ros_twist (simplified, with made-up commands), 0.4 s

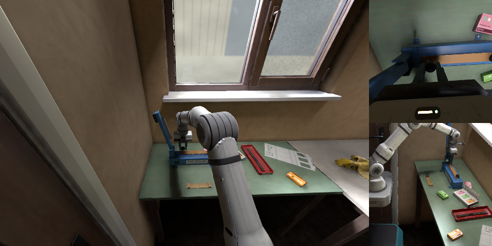R 622 266 129, -1 0 -100, 20 -98 0, 26. Camera 13 164 688, 85 13 -51, 15 -99 0

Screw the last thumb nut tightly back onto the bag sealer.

twist: {linear: {x: 0.001, y: 0.014, z: -0.021}, angular: {x: 0.01, y: -0.01, z: 0.08}}
gripper: {position: 0.023}
